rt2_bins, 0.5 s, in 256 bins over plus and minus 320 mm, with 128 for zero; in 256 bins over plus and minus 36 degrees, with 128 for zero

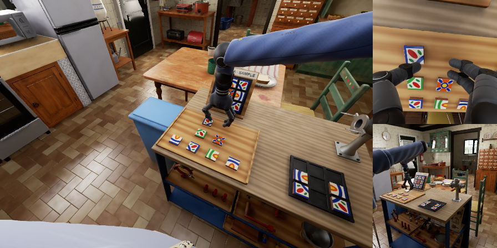R 736 162 64, 0 -3 -100, 4 -100 3, 62, tips 0 -43 169, 15 41 171, -15 41 171. Base. Camera 130 36 645, 62 33 -71, 46 -89 0

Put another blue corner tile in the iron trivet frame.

0 132 149 126 128 128 129 151 128 128 128 128 128 128 128 128 128 128 128 128
